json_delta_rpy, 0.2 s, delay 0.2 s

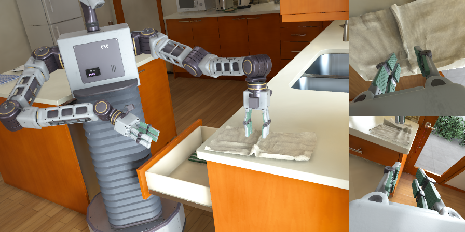R 583 150 948, 57 69 -44, 77 -64 0, 41. L 759 515 972, 12 -10 -99, 62 79 -1, 46. Camera 1808 94 1546, -91 12 -39, 19 97 -14

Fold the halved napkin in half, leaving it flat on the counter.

{"left": {"position": {"x": -3.6, "y": 2.2, "z": 10.5}, "rotation": {"roll": 1.0, "pitch": -0.8, "yaw": -9.5}, "grip": 0.63}}
